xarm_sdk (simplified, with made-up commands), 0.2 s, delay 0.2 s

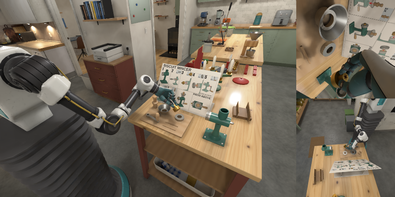R 442 -511 997, -35 -84 -41, 89 -16 -42, 10, tips 15 34 124, 24 59 126, 6 60 126, -10 43 56, -22 42 51. Base. Camera -173 -700 1492, 71 42 -56, 46 -89 -8
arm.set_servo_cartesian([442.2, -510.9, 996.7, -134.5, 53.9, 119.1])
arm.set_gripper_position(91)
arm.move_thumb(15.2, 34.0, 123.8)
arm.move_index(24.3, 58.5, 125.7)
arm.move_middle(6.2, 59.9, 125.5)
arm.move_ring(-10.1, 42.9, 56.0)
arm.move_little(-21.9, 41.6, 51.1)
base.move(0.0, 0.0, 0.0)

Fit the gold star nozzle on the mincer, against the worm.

arm.set_servo_cartesian([440.1, -552.7, 996.9, -109.7, 52.7, 148.7])
arm.set_gripper_position(0)
arm.move_thumb(16.1, 47.1, 119.8)
arm.move_index(22.6, 51.4, 123.4)
arm.move_middle(6.0, 53.1, 122.7)
arm.move_ring(-10.6, 42.6, 55.5)
arm.move_little(-21.4, 41.3, 51.4)
